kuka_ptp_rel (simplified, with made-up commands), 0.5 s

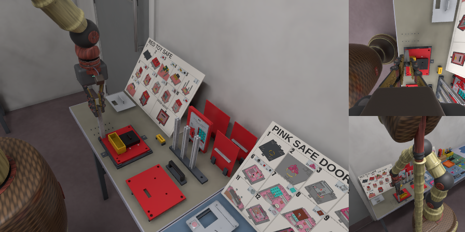R joints -19 -10 42 112 0 36 -71, 406 134 967, 0 0 -100, 100 0 0, 15. Torso joints 234. Base. Camera 207 -564 1514, 48 60 -63, 81 -58 7

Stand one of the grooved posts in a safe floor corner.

PTP_REL {A1 0.03, A2 -0.05, A3 0.07, A4 0.08, A5 0.08, A6 -0.22, A7 -0.10}
GRIP(32.0)
